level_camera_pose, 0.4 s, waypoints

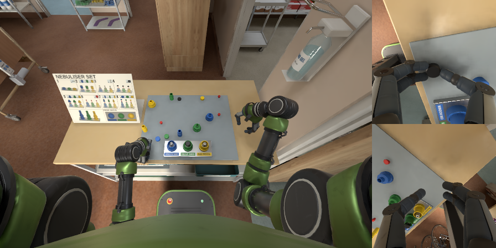R 287 644 357, 0 100 0, 70 0 -71, 34, tips 0 -26 145, 12 25 147, -12 25 146. L -214 800 265, 1 100 2, 26 -2 97, 19, tips 0 19 129, 12 -18 131, -12 -17 131. Base. Head 0 60. Camera 1632, 0 87 50, 100 0 0
R572661339500600500570500429034t500500500i500500500m500500500 L446700316501600502526498597019t500500500i500500500m500500500 B500500500 E500500

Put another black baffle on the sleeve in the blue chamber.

Rt500499501m500500501 L454684319501600502539498592005t500497498i500503499m500503499 B500501500
